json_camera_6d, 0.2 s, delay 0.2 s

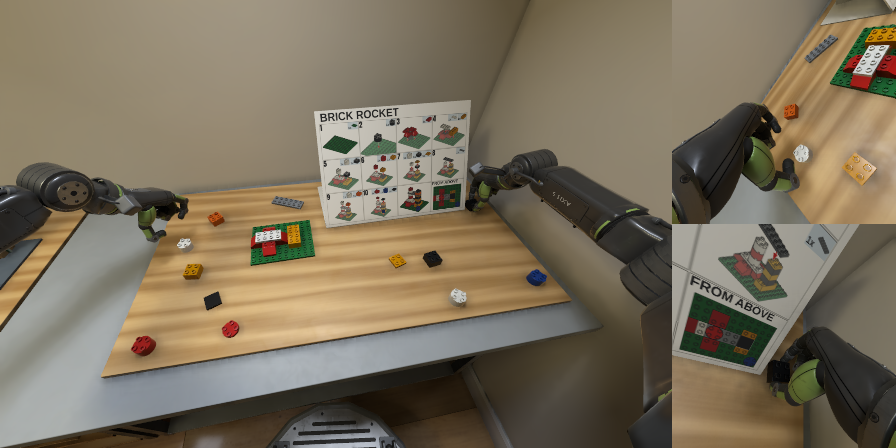R 413 -64 747, -1 69 73, 9 -72 69, 17, tips 15 24 124, 15 68 125, 7 43 73, -10 40 65, -21 39 59. L -387 9 594, 0 69 72, -31 69 -66, 27, tips 16 -18 106, 16 -77 108, 6 -44 74, -10 -40 66, -22 -39 59. Base. Head -2 46. Camera 525, 0 -69 -72
{"right": {"position": [0.413, -0.064, 0.747], "rotation": [-0.996, -0.074, 0.058, 0.094, -0.722, 0.685], "gripper": 0.017, "thumb": [0.015, 0.024, 0.124], "index": [0.015, 0.068, 0.125], "middle": [0.007, 0.043, 0.073], "ring": [-0.010, 0.040, 0.065], "little": [-0.021, 0.039, 0.059]}, "left": {"position": [-0.387, 0.009, 0.594], "rotation": [0.952, 0.223, -0.211, -0.307, 0.687, -0.659], "gripper": 0.027, "thumb": [0.016, -0.018, 0.106], "index": [0.016, -0.077, 0.108], "middle": [0.006, -0.044, 0.074], "ring": [-0.010, -0.040, 0.066], "little": [-0.022, -0.039, 0.059]}, "base": [0.000, 0.000, 0.000], "head": [-0.034, 0.801]}

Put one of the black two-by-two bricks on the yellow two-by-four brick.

{"right": {"position": [0.415, -0.082, 0.704], "rotation": [-0.996, -0.074, 0.058, 0.094, -0.723, 0.685], "gripper": 0.001, "thumb": [0.018, 0.059, 0.110], "index": [0.021, 0.034, 0.110], "middle": [0.007, 0.043, 0.069], "ring": [-0.010, 0.040, 0.061], "little": [-0.021, 0.039, 0.055]}, "left": {"position": [-0.387, 0.009, 0.594], "rotation": [0.952, 0.223, -0.211, -0.307, 0.687, -0.659], "gripper": 0.028, "thumb": [0.016, -0.018, 0.106], "index": [0.016, -0.077, 0.108], "middle": [0.006, -0.043, 0.074], "ring": [-0.010, -0.040, 0.066], "little": [-0.022, -0.039, 0.059]}, "base": [0.000, 0.000, 0.000], "head": [-0.033, 0.801]}
